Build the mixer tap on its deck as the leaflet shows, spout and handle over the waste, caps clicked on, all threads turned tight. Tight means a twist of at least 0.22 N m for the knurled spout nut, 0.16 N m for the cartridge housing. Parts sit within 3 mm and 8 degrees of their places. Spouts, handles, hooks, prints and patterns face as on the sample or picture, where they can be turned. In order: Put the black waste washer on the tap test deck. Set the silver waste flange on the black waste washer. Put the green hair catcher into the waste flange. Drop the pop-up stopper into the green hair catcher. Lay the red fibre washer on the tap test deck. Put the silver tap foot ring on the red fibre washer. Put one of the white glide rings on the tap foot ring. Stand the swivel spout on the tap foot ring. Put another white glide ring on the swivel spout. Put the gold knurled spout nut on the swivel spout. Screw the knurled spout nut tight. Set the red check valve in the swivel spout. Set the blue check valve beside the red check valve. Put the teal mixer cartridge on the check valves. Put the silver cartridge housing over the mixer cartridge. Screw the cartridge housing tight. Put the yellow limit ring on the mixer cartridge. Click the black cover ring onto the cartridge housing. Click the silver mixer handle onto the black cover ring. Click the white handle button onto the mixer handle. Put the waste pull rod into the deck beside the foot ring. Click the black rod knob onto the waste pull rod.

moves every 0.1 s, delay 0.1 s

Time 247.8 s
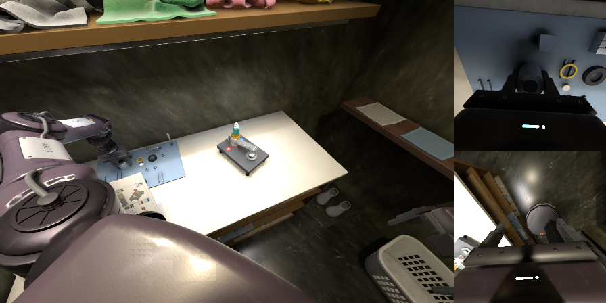C550 R603600261500600500503500400110e620523190 L364668365500600500594500535047e395558307

hold
hold
hold
L500485498
L502472499
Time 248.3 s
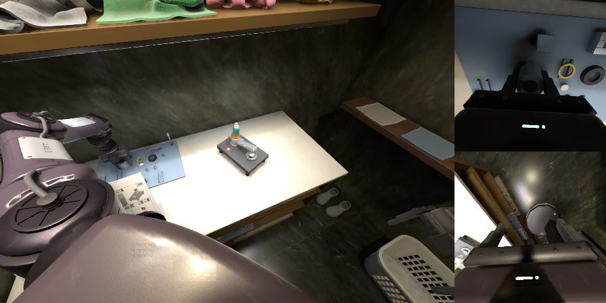C550 R603600261500600500503500400110e620523189 L365667365500600500594500535047e394557306

L509467500500499500500
L519471503500498500500
L534478507500497500500
L545485511500497500500
L550487512500496500500
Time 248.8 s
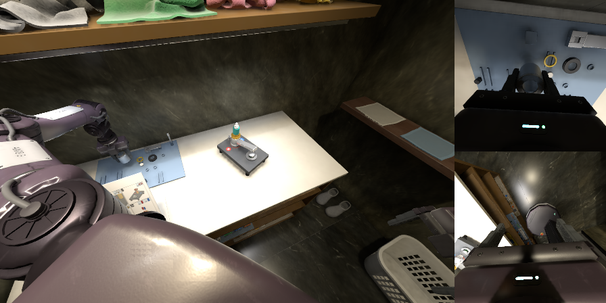C550 R603600261500600500503500400110e620523190 L376653368500600500592500539047e390553301

L552487512500496500500
L551487512500496500500
L551487512500496499500
L551487511500495499500
L551486512500496500500
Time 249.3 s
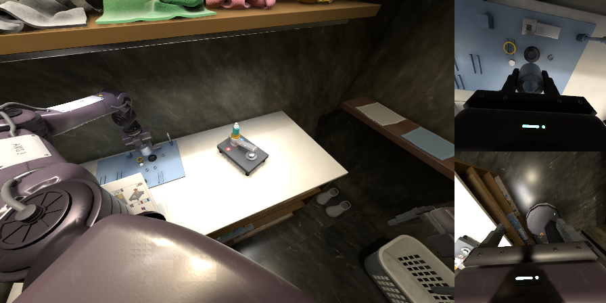C550 R603600261500600500503500400110e620523190 L403647375500600500589500546047e394553307

Re500499502 L551486512500496500500e519495522
L552487512500496500500e522494523
L551486512500496500500e523495524
L551487511500496500500e528496523
L551487511500496499500e529493523
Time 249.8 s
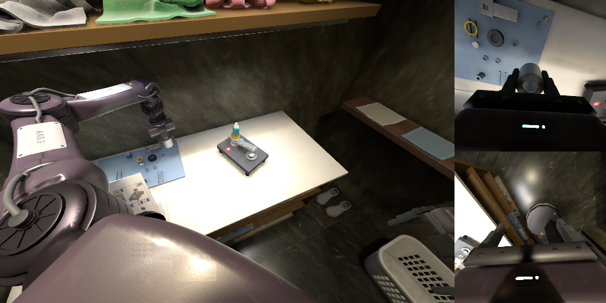C550 R603600261500600500503500400110e619523189 L431640382499600500585500553047e405550318

L551487512500496499500e533490523
L551486512500496500500e537488523
L551486512500496500500e539489521
L551487512501495500500e544489520
L550487512501495500500e546489517
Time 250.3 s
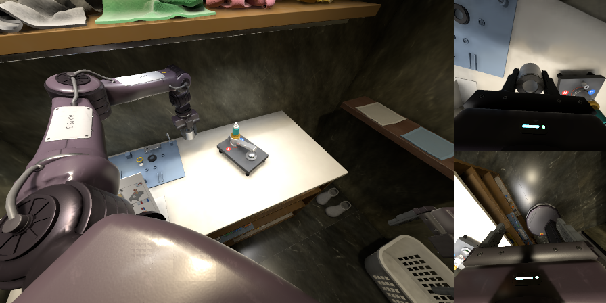C550 R602600261500600500503500400110e619523189 L459634390500600500580500559047e424544329

L550484511500496500500e548491514
L549482509500497500500e551490511
L548477506500497500500e549490507
L545472503501497500500e546488503
L543469500501497500500e545485499
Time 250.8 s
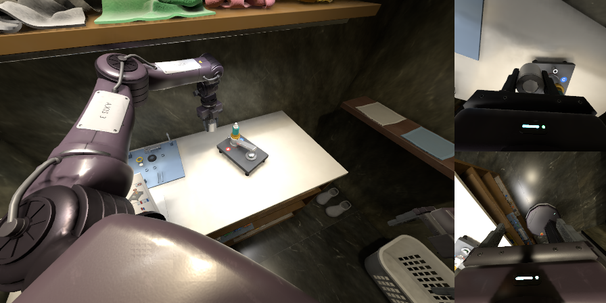C550 R602600261500600500503500400110e619523189 L483626395500600500576500565047e444539334

L541469499500497500500e548487496
L539478496e547493495
L537490494500499500500e542501494
L528497495e533505495
L517500496
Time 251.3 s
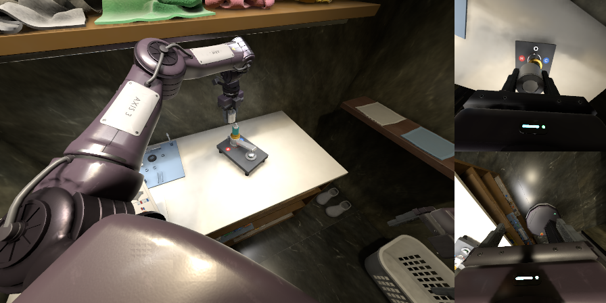C550 R602600261500600500503500400110e619523189 L506613395500600500573500568047e465533332

L507506497
L500512497
L497513498
L497512498
L498509498
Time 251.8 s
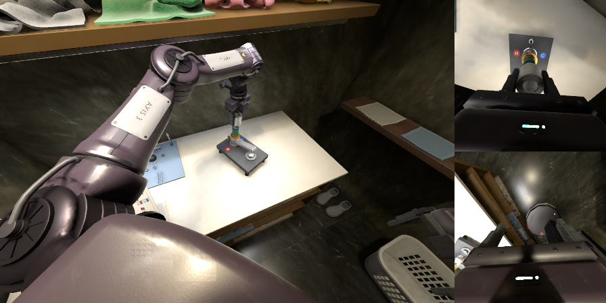C550 R602600261500600500503500400110e619523189 L511619394500600500573500568047e470537332

L499505498
L498502498
hold
hold
hold
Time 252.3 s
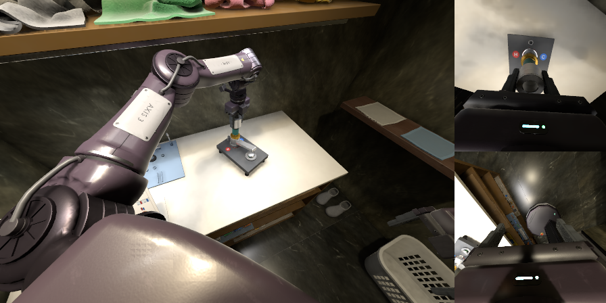C550 R602601261500600500503500400110e619523189 L511621394500600500573500568047e470538332

hold
hold
L497500497
hold
L497499497
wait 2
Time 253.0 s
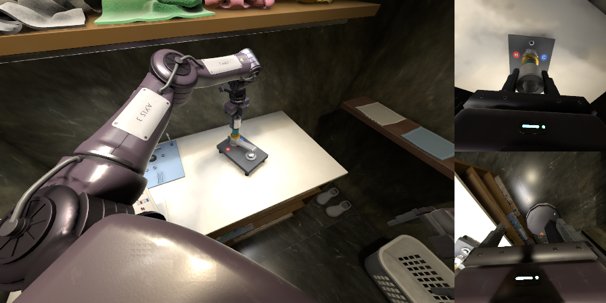C550 R602601261500600500503500400110e619523189 L510621394500600500573500568047e469538332

L498500498
L499505498
L499509498
L498508499
L498505499
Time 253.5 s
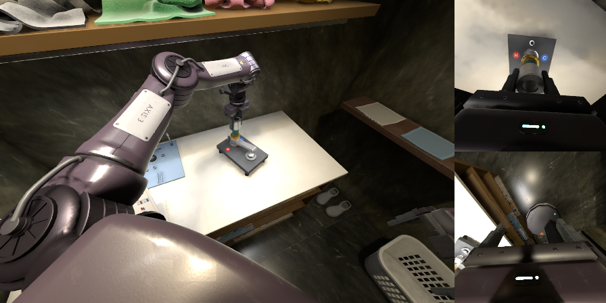C550 R602601261500600500503500400110e619523189 L510624394500600500573500568047e469540333

hold
hold
L498500498
hold
hold
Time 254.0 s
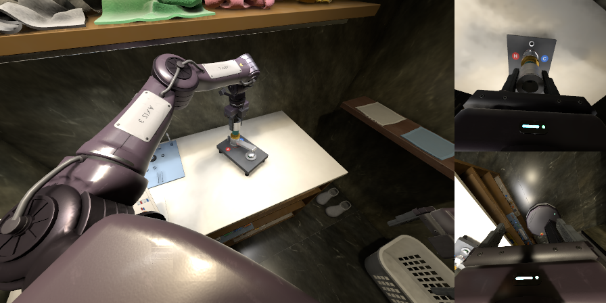C550 R602601261500600500503500400110e619523189 L510626394500600500573500568047e469540333

hold
L499507498
L499515498
L498518498
L498516498
L498511498
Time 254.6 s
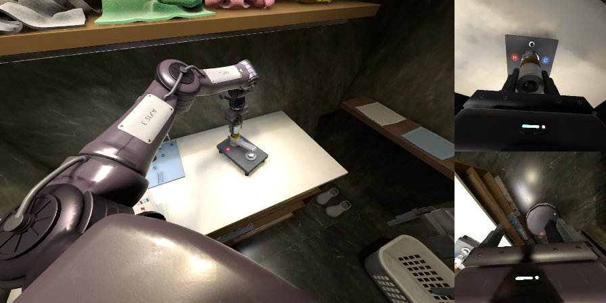C550 R602601261500600500503500400110e619523189 L510632394500600500574500568047e470544333

L498507498500503500500
L499503498500521500500
L498500498500540500500
L498500498500548500500e503497499
L499500498500549500500e503502500
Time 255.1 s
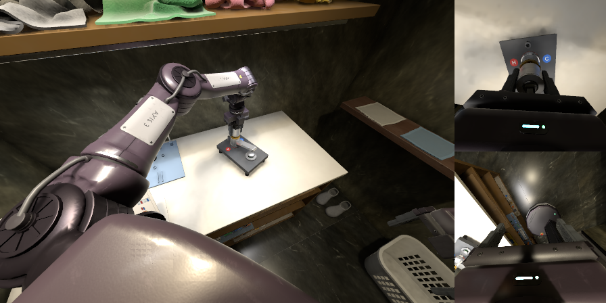C550 R602600261500600500503500400110e619523189 L511635395500600500590500543047e470544333

L499500498500550500500
L499500498500550500500e506504499
L499500498500550500500e505508500
L499500498500550500500
L499499498500549500500e505502499
